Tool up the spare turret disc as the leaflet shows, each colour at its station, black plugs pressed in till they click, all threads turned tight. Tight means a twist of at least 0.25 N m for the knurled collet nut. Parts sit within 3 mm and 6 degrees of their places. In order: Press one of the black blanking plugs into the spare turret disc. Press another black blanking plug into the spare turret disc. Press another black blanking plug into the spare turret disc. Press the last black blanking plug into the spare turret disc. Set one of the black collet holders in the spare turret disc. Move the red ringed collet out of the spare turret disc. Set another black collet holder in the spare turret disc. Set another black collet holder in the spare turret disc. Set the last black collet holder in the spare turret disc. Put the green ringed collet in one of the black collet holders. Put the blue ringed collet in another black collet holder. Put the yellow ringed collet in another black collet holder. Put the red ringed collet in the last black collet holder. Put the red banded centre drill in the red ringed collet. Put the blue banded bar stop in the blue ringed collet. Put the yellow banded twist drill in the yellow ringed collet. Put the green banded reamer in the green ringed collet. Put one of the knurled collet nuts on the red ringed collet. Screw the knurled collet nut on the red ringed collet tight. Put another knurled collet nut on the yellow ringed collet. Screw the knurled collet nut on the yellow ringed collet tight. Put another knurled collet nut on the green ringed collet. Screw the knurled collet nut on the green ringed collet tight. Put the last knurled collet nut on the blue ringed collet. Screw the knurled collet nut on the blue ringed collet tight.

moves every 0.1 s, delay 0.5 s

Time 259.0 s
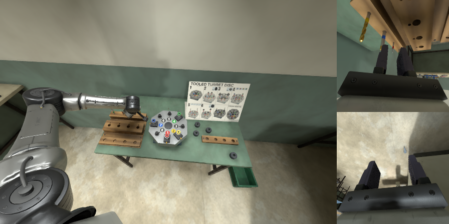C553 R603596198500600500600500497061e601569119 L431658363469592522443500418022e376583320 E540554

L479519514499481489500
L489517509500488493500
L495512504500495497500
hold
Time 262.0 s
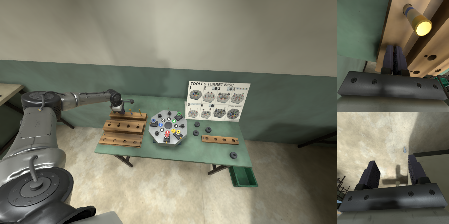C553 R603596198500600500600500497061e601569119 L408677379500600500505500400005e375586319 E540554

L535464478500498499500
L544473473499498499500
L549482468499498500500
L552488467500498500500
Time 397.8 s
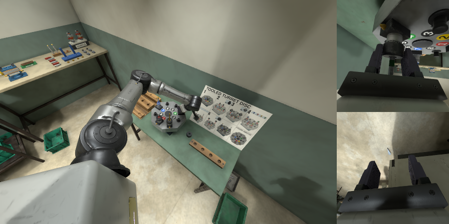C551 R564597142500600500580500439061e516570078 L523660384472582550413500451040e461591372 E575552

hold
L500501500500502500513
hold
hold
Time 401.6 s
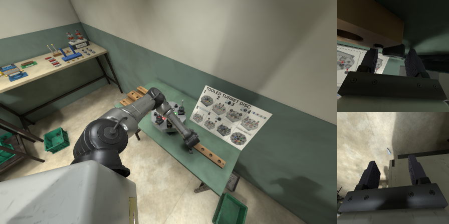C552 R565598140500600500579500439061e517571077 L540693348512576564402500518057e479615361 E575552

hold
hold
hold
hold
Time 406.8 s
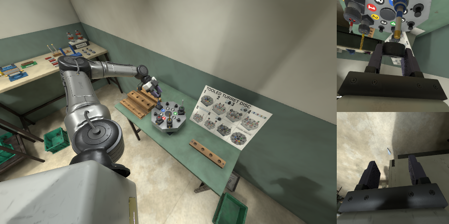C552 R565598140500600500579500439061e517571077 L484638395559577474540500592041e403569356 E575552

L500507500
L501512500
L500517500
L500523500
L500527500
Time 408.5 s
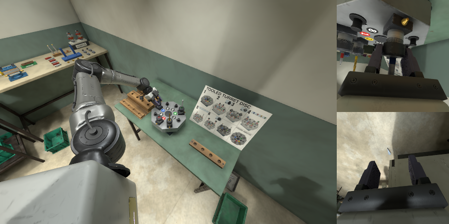C552 R565598140500600500579500439061e517571077 L484660395559577475539500592040e410575361 E575552

L498500498500538500500
L498500498500547500500
L497500498501552499500
L497500499500555499500
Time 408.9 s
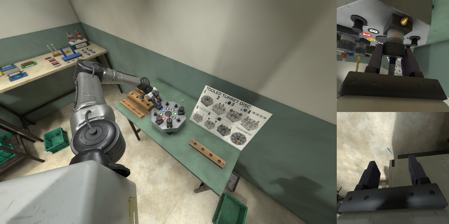C552 R565598140500600500579500439061e517571077 L484660395555577467551500586040e413576362 E575552

L497500499500556500500
L497501500500556499500
L497500501500555499500
L497500501500555500500
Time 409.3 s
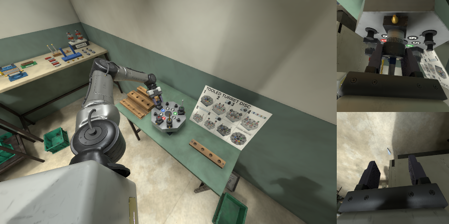C552 R565598140500600500579500439061e517571077 L483660394523577440593500536040e430578369 E575552

L498500502499556499500
L498500502499556500500
L499500502499556500500
L499501503499555499500
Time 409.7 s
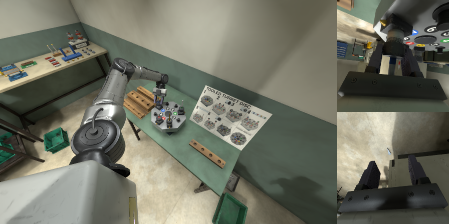C552 R565598140500600500579500439061e517571077 L481660394471577443589501455040e446580372 E575552

L500501503499555499500
L501501503499555500500
L502501502499555500500
L502501502499554500500
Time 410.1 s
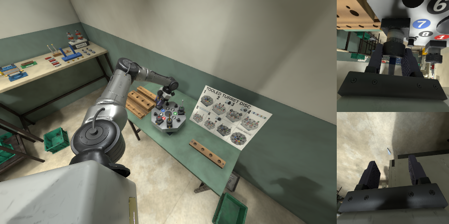C552 R565598140500600500579500439061e517571077 L480660396437576484526501404040e448580372 E575552

Re500500500 L503501501498550500500e464500491
L502500500499540501500
L502500499499530501513
L501500499499518501500
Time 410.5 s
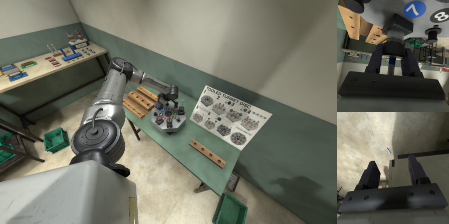C552 R565598140500600500579500439061e517571077 L481660397445576535447501415040e439578371 E575552

L500501499499508500500
L500501499499494500500
L499500499499482500500
L500499499500470500500
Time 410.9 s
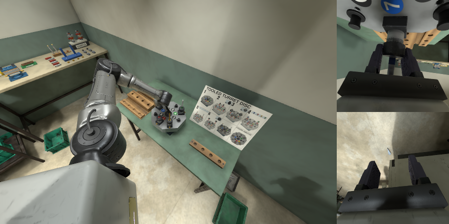C552 R565598140500600500579500439061e517571077 L482660398475576560408500461040e426578368 E575552

L498500498500460500500
L498500498500452500500
L498500497500447500500
L499500497500445500500
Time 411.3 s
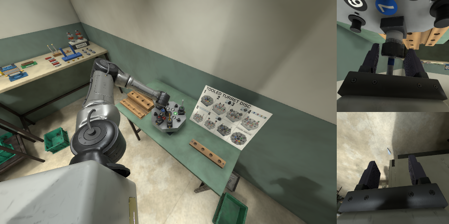C552 R565598140500600500579500439061e517571077 L482660398471577557410500455053e428578368 E575552

L500500496499445500500
L501500496499445500500
L501500496500445500500
L501500496500445500500
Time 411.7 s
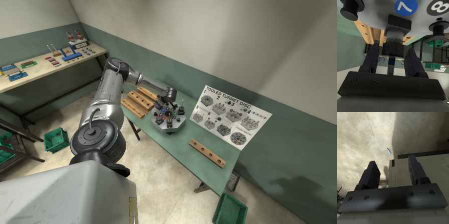C552 R565598140500600500579500439061e517571077 L480660397441577526460500409053e441579372 E575552

L501500497500446500500
L502500498500446500500
L503500498500445499500
L504500498500445499500
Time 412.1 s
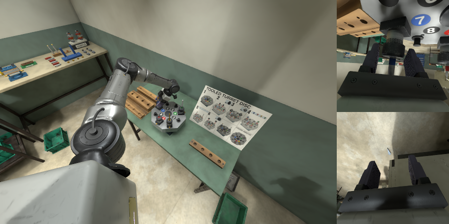C552 R565598140500600500579500439061e517571077 L481660395441577474541500409053e449580372 E575552

L503500499500445500500
L503500500500445500500e459491490
L503500501500445499500
Re500500500 L502500501500447499500e450494483
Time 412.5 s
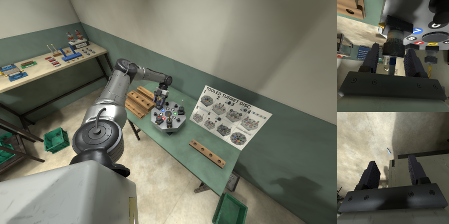C552 R565598140500600500579500439061e517571077 L482660394480577439595500468053e444580372 E575552

L502499501500452500500
L503500500500462499500
L501500500500472499460
L500500500500484500460
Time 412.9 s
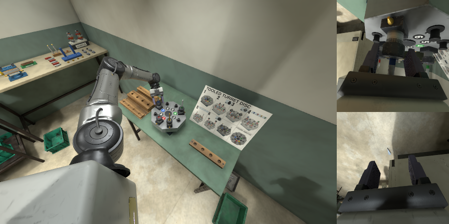C551 R564597142500600500580500439061e516571078 L481659396531577444587500549053e426575370 E575552

L500500500500494500460
L501500500500506500500
L500500499500517500460
L500500497500529500490
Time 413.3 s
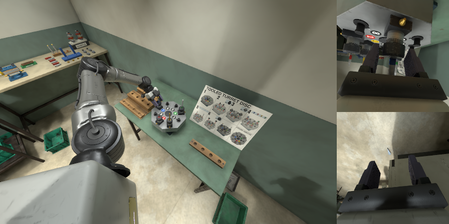C551 R564597142500600500580500439061e516570079 L482659397557577471545500589053e411573363 E575552

L499500497500539500490
L499500497500547500490
L498500497500553499500
L497500498500556499500
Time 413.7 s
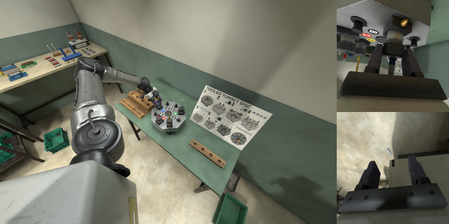C551 R564597142500600500580500439061e516570078 L482659397555577468550500587041e412573364 E575552

L497500498500556500500
L497500499499556500500
L497500500499556500500e530502505
L497500500499556500500
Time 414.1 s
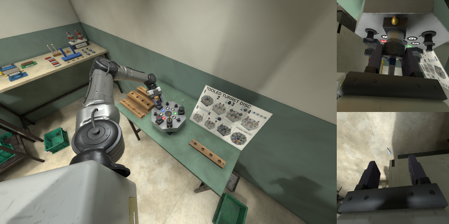C551 R564597142500600500580500439061e516570078 L481659396524577441593500537041e429576370 E575552

L497500501499556500500
L498500502499556500500
L498500502499556500500
L499500503499556500500
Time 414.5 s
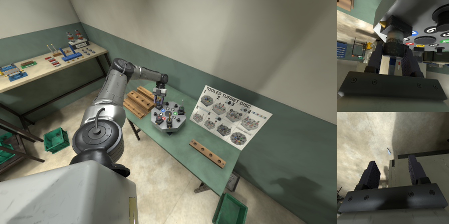C551 R564596142500600500580500439061e516570078 L479659396472577443590500456041e444579373 E575552

L499500503499555500500
L500500503499556500500
L501500503499556500500
L501500502499553500500
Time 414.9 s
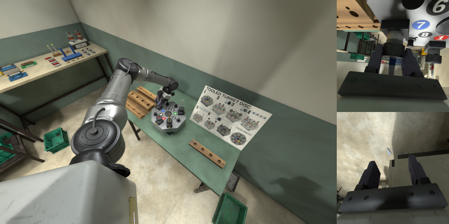C552 R565598140500600500579500439061e517571077 L481660395438577483527501404041e448580372 E575552

Re501500500 L502500502499550500500e464499491
L502500501499541500500
L501500500500530501512
L501500500500518501500
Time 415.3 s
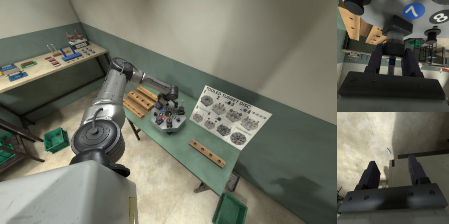C551 R565594145500600500580500440061e517567081 L478656401445576534448500415041e437574375 E575552

L500500500499509500500
hold
hold
hold
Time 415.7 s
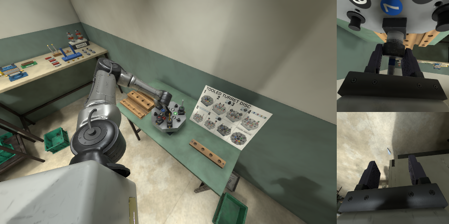C552 R565598140500600500579500439061e517571077 L482660398475576560408500461041e427578368 E575552

hold
hold
L500500500500491500500
L499500499500480500500
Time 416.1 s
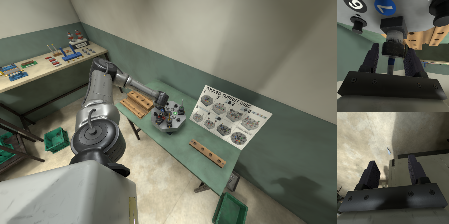C552 R565598140500600500579500439061e517571077 L482660398480577561405500469053e424577367 E575552

L500499499500469500500
L499500499500460500500
L498500498500452500500
L498500497500447501500
L499499497500445501500
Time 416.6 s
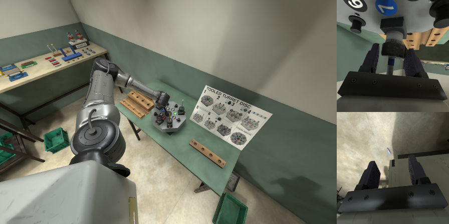C552 R565598140500600500579500439061e517571077 L481661397471577557411500455053e428578369 E575552

L499500496500445500500
L500500496500445500500e516501502
L500500496500446500500e512499502
L502500497500445499500
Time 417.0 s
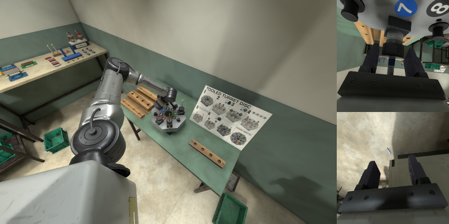C552 R565598140500600500579500439061e517571077 L481661397441577526460500408053e442579372 E575552

L502500497500445499500
L502500497499446500500
L503500498500445500500
L503500499500445499500
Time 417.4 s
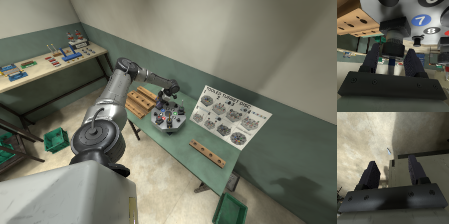C552 R565598140500600500579500439061e517571077 L481660395441576474540500408053e450579373 E575552

L502500499500445499500
L503500500500445500500
L504500500500446500500e453494486
L503500501500448499500
